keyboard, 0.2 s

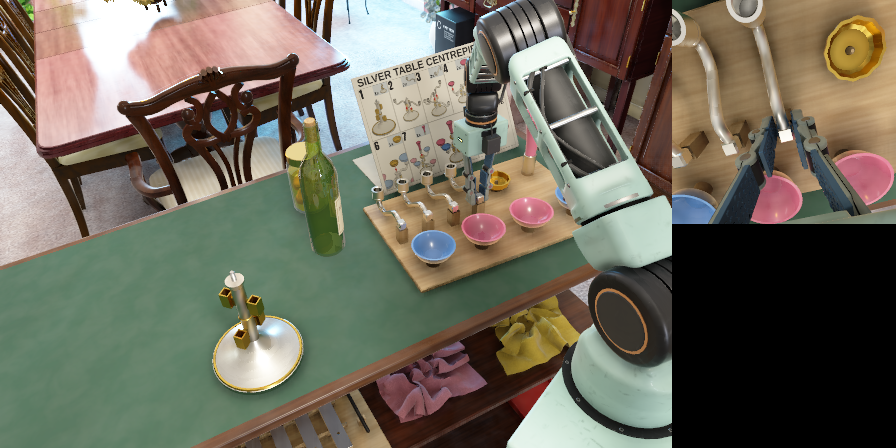R 244 752 953, 2 100 -5, 93 0 36, 20. Base. Camera 819, -7 65 76, 99 10 0

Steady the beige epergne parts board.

> r16 x20
